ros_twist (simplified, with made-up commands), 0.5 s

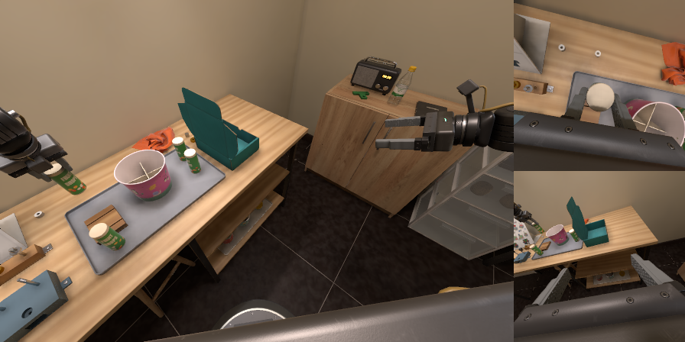R 479 -391 312, 59 67 -44, 72 -69 -7, 110. L 558 518 200, 27 23 -94, 66 -75 0, 43. Base. Camera 127 -9 617, 65 -8 -75, -13 -99 0

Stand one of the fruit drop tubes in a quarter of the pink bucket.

right_twist: {linear: {x: 0.000, y: 0.000, z: 0.000}, angular: {x: 0.00, y: 0.00, z: 0.00}}
right_gripper: {position: 0.110}
left_twist: {linear: {x: 0.096, y: -0.185, z: 0.065}, angular: {x: 0.00, y: 0.01, z: 0.38}}
left_gripper: {position: 0.040}
cmd_vel: {linear: {x: 0.000, y: 0.000}, angular: {z: 0.000}}
